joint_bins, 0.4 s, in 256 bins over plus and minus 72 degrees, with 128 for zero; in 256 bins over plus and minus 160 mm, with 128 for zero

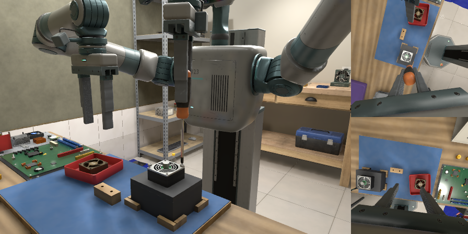R joints 109 31 -90 110 -72 94 -95, 531 -110 183, 0 0 -100, -10 -99 0, 74. L joints 131 31 -106 109 125 -86 2, 500 125 266, 0 0 -100, -94 -34 0, 29. Torso joints 572. Base. Camera 941 402 340, -81 -54 -23, -56 83 0

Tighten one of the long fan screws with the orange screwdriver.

128 128 128 128 128 128 128 148 141 123 109 128 137 140 210 0 129 128 128 128
